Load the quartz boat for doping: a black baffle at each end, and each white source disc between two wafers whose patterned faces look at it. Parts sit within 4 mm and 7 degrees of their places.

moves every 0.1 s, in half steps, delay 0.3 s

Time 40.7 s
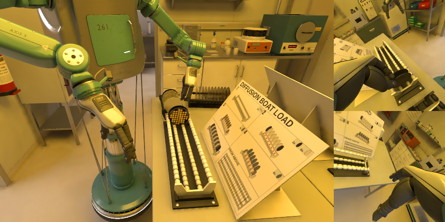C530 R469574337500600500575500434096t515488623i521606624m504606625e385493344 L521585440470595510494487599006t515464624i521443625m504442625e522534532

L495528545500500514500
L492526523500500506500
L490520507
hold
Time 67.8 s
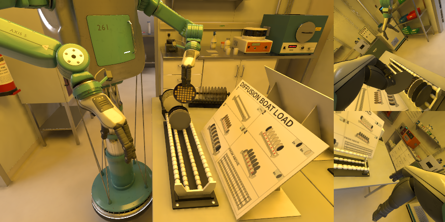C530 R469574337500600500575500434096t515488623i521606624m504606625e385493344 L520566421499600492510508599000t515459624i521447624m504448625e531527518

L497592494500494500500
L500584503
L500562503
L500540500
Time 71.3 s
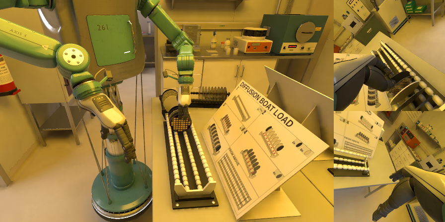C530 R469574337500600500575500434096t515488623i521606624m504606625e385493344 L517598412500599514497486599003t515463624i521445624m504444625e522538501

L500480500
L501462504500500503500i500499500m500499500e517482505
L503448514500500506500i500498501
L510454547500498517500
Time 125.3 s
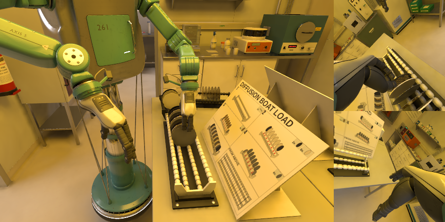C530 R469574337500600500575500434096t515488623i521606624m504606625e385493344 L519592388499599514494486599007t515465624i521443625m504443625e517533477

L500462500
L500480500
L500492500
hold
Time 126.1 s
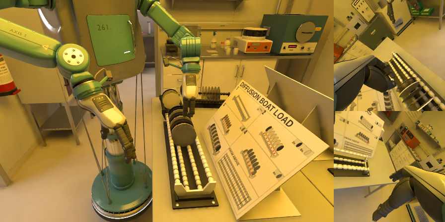C530 R469574337500600500575500434096t515488623i521606624m504606625e385493344 L519578388499599514494486599006t515464624i521442625m504442625e521529477

B533472466
B537468462
B534471465
B526479473
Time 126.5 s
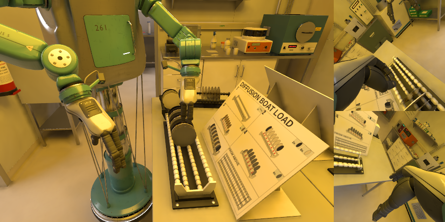C530 R462574322500600500570500429096t515488623i521606624m504606625e379493335 L515578370500599514501486599006t515464624i521442625m504442625e523529458

B513489486
hold
hold
hold
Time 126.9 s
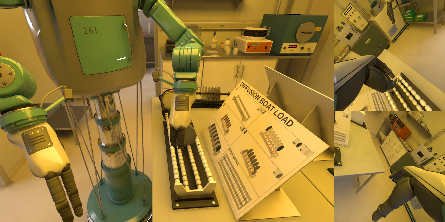C530 R451575303500600500564500423096t515488623i521606624m504606625e369493324 L508579346501599514509486599006t515464624i521442625m504442625e524529434

hold
hold
hold
hold
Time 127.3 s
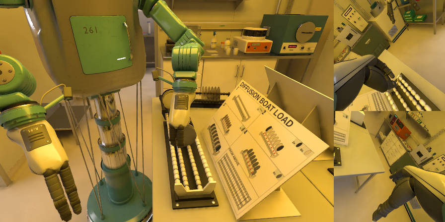C530 R451574304500600500564500423096t515488623i521606624m504606625e370493324 L508578348501599514509486599006t515464624i521442625m504442625e524529436

hold
Le484518502
Le467534502
Le460536500
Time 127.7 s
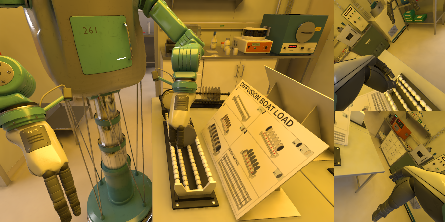C530 R451574304500600500564500423096t515488623i521606624m504606625e370493324 L508578348501599514509486599006t515464624i521442625m504442625e524529435

Le459532499
L500500500e456530496
Le456528496
hold
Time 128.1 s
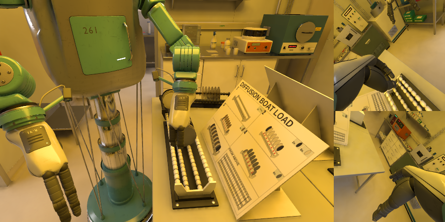C530 R451574304500600500564500423096t515488623i521606624m504606625e370493324 L508578347501599514509486599006t515464624i521442625m504442625e516536435

hold
hold
hold
L501492499
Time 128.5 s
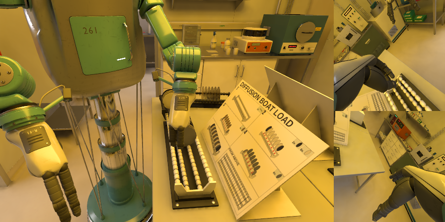C530 R451574304500600500564500423096t515488623i521606624m504606625e370493324 L508579347501599514509486599006t515464624i521442625m504442625e510540435

L506480497
L521468498500502500500
L542462502500504500500
L569468515500506500500
L591482530500510500500
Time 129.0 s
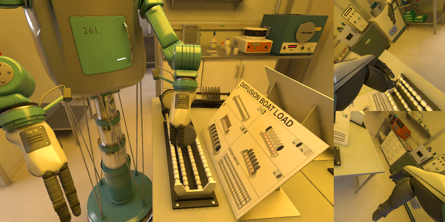C530 R451574304500600500564500423096t515488623i521606624m504606625e370493324 L509576347501599514509486599006t515464624i521442625m504442625e512538434

L595494548500512497500
L590504563500514497500
L577510576501516499500
L569510584500516500500
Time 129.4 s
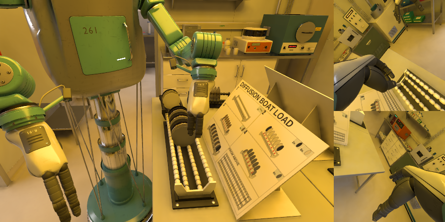C530 R451574304500600500564500423096t515488623i521606624m504606625e370493324 L525570352503599513515486598006t515464624i521442625m504442625e521535439

L559510591499518499500
L551510597500520497500e522510578
L542510600501520499500
L534510603501522499500
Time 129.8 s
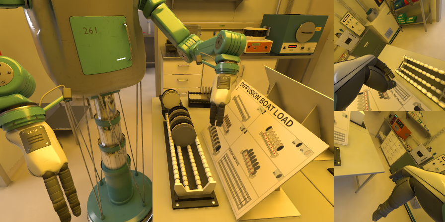C530 R451574304500600500564500423096t515488623i521606624m504606625e370493324 L542572369505599512526487596006t515464624i521442625m504442625e529536454

L529510604500524497500
L527512607500524497500
L521512610500524500500
L517510609500526500500
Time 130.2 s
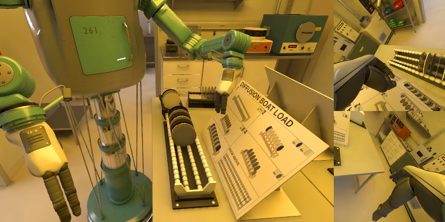C530 R451574304500600500564500423096t515488623i521606624m504606625e370493324 L550574391510599511541486590006t515464624i521442625m504442625e532536473

L514510609499528499500
L511510609500530497500
L508510609500532497500
L507510610499532499500
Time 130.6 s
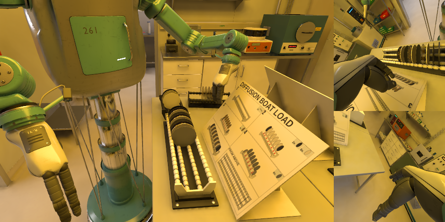C530 R451574304500600500564500423096t515488623i521606624m504606625e370493324 L555576415513599507558487581006t515464624i521442625m504442625e533532494

L505512612499532499500
L503510612499534499500e482460567
L501510610499536499500e478464560
L501510610499538499500
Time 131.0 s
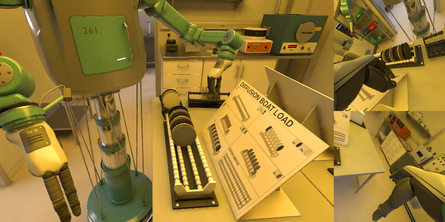C530 R451574304500600500564500423096t515488623i521606624m504606625e370493324 L556578439516599502575486565006t515464624i521442625m504442625e530523512

L500510609499538499500
L498510608499538499500
L498510605499538499500
L498512602499538499500
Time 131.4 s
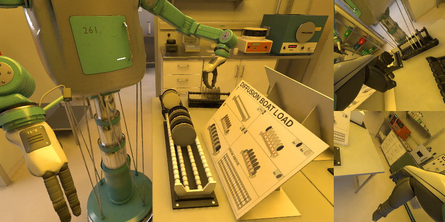C530 R451574304500600500564500423096t515488623i521606624m504606625e370493324 L556580462517598495590486542006t515464624i521442625m504442625e525516524

L498516599500536500500
L498520593499536501500
L498532571499528501500
L498544545500518500500
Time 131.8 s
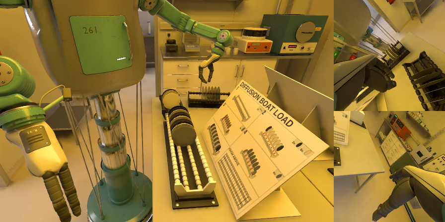C530 R451574304500600500564500423096t515488623i521606624m504606625e370493324 L556582485516598487598486516006t515464624i521442625m504442625e518513531

L499540518501510499500
L500528503
L500514497
hold
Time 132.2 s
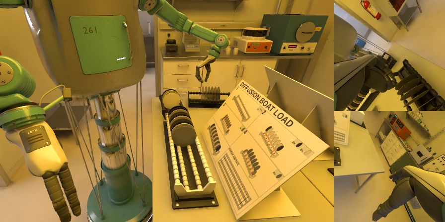C530 R451574304500600500564500423096t515488623i521606624m504606625e370493324 L555589498513598483599487498006t515464624i521442625m504442625e517514532

hold
L500500500
hold
hold
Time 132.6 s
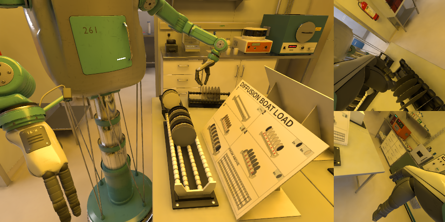C530 R451574304500600500564500423096t515488623i521606624m504606625e370493324 L555592497513598484599486497006t515464624i521442625m504442625e517515532

L499512501
L499524501
L501528499
L500526497
L500522497
L500516497
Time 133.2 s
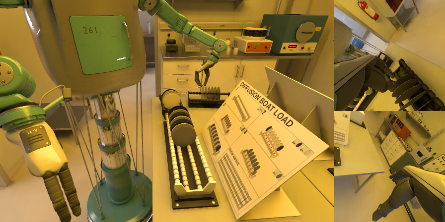C530 R451574304500600500564500423096t515488623i521606624m504606625e370493324 L555595497513598484599486497006t515464624i521442625m504442625e517517530

hold
L500502500
hold
hold
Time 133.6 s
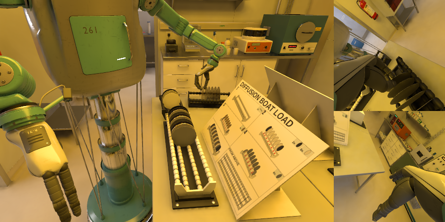C530 R451574304500600500564500423096t515488623i521606624m504606625e370493324 L555599497513598484599486497006t515464624i521442625m504442625e518518529

Lt500496500i500504500m500505500
hold
Lt500496500m500505500
Lt500496500i500504500m500504500
L500498500501500507500t500499500i500500501m500501500
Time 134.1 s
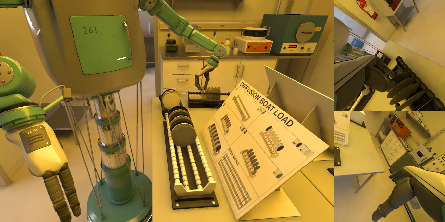C530 R451574304500600500564500423096t515488623i521606624m504606625e370493324 L555600497513598484599486497001t515462624i521445625m504446625e518518529

L504496499502502518500t501496498i500501499m500501499
L508492500502504527500t501491496i499503498m501502498
L508488500502506530500t501490496i499505497m501503498
L506478500502504524500
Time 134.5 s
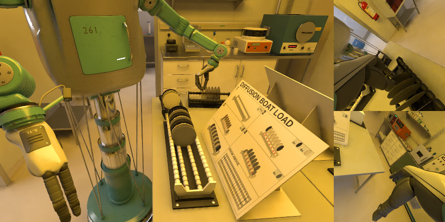C530 R451574304500600500564500423096t515488623i521606624m504606625e370493324 L555599497507598484600493496000t515461625i521447625m504447626e520519527

L504462499m500504498e517478497
L500444497e510446524
L494426492500496500500e507434532
L490426470501486501500
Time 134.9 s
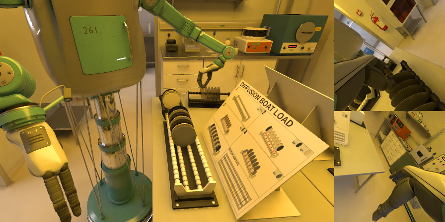C530 R452574304500600500564500423096t515488623i521606624m504606625e370493324 L556594497490598485599509494000t515459623i521447624m505448625e527518521

L480440441504476501500
L471458421506468500500
L469474414507464501500
L469484414506462503500
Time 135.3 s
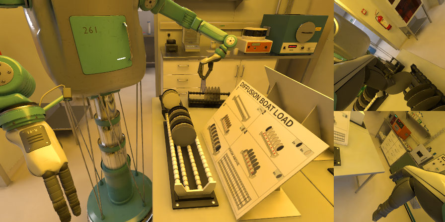C530 R451574304500600500564500423096t515488623i521606624m504606625e370493324 L554579490492599486600509504000t515459623i521447624m504448625e527508527

L472488414504462501500e503508494
L472490414503462503500e500518492
L474490413504462504500e500522489
L472490411504462504500e503522486
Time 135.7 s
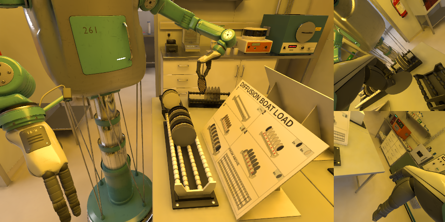C530 R451574304500600500564500423096t515488623i521606624m504606625e370493324 L547575471495599490595508531000t515459623i521447624m504448625e526510527

L474490413506462503500
L474490413503462503500
L475490411501462504500
L475490411503462506500
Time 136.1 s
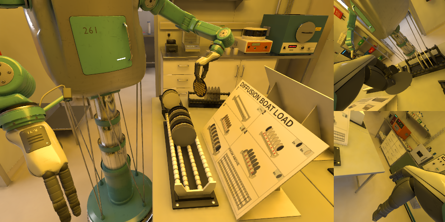C530 R451574304500600500564500423096t515488623i521606624m504606625e370493324 L541572453495600493582508556000t515459623i521447624m504448625e527514524

L476490413504462504500
L476490413503462503500
L475490414501462504500
L475488414500462506500
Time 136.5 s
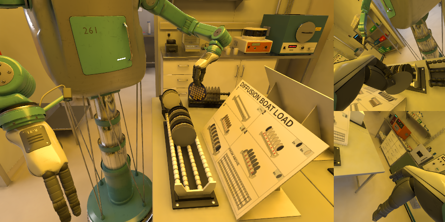C530 R451574304500600500564500423096t515488623i521606624m504606625e370493324 L536570434493600495563508577000t515459623i521447624m504448625e530518518

L476488413500464506500t500493498
L476490413500464506500
L475490414500462506500
L475490417500462506500
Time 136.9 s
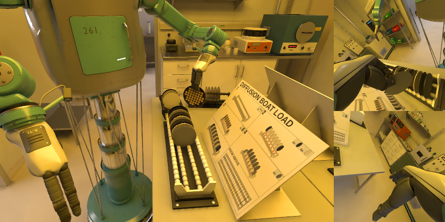C530 R451574304500600500564500423096t515488623i521606624m504606625e370493324 L530568416490599495539508592000t515459623i521447624m504448625e531526508

L475492417500462506500
L475502417500464506500
L475518420500464506500
L482548438499472504500
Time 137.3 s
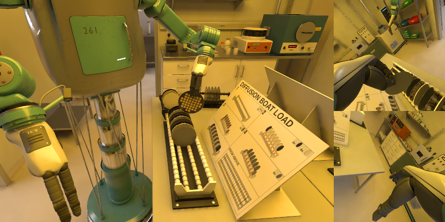C530 R451574304500600500564500423096t515488623i521606624m504606625e370493324 L525566398487599493512509599000t515459624i521447624m504448625e530536494

L491580466499484501500
L496594490
L499584499e466522506
L500562500
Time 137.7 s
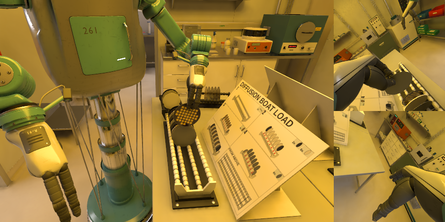C530 R451574304500600500564500423096t515488623i521606624m504606625e370493324 L521575384485598491492508599000t515459624i521447624m504448625e523545483

L501540501
L500522503
L499510501
L500502500
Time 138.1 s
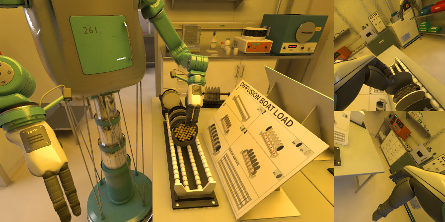C530 R451574304500600500564500423096t515488623i521606624m504606625e370493324 L521589384485598490491509599000t515459624i521447624m504448625e518548484

hold
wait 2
L501508501500506500500
L501518501500512500500
L501522501
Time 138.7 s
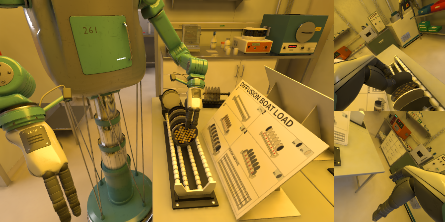C530 R451574304500600500564500423096t515488623i521606624m504606625e370493324 L521591384486598490491509599000t515459624i521447624m504448625e517548484

L501520501501504501500
L500518500511502500500
L501516496523504500500
L500512494528504500500
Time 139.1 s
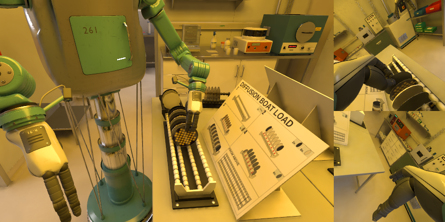C530 R451574304500600500564500423096t515488623i521606624m504606625e370493324 L521595384485598491497508600000t515459624i521447624m504448625e518548483

L500508494528504500500
L500504497518502501500
hold
hold
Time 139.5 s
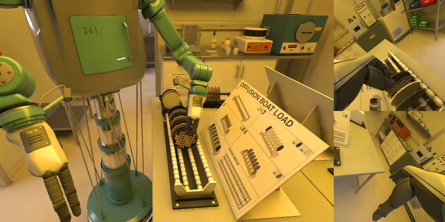C530 R451574304500600500564500423096t515488623i521606624m504606625e370493324 L521597384485598510500490599000t515459624i521447624m504448625e520547474

hold
L500500500501500499500
Lt500496498i500502499m500502499
L499500499t499500500i500500501m500501500
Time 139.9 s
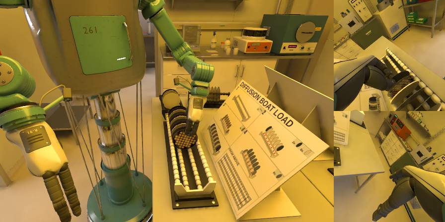C530 R451574304500600500564500423096t515488623i521606624m504606625e370493324 L521598384484598513500487599000t515459624i521447624m504448625e521546473

Lt500501500i500499500m500499500
Lt500501500i500498500m500498500
Lt500502500m500497500
Li500498500m500498500
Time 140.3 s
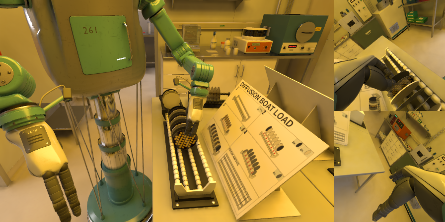C530 R451574304500600500564500423096t515488623i521606624m504606625e370493324 L521598384485598514500486599000t515461624i521447625m504448625e521546472

hold
Li500501500
hold
L501500499
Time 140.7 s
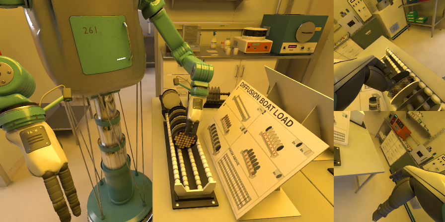C530 R451574304500600500564500423096t515488623i521606624m504606625e370493324 L521598384485598514500486599002t515462624i521445625m504445625e521546472

L501500496
Lm500499500
L501494499i500498500m500498500
L503486500t500501500m500498500
L504472501i500497501m500498500
L507454501
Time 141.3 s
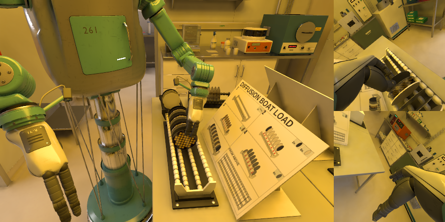C530 R451574304500600500564500423096t515488623i521606624m504606625e370493324 L521597384485598514500486599002t515463624i521446624m504444625e521546472

L510434510500500503500t501501500
L512416523500500506500
L515408537499500510500
L513410549500498514500
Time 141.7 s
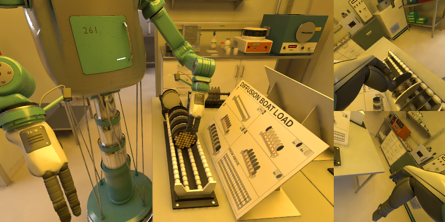C530 R451574304500600500564500423096t515488623i521606624m504606625e370493324 L522589384485598513500486599006t514463624i521443625m504442625e524544473

L512418562502498516500
L511426572502498516500
L511436580500498517500
L509448588502498518500
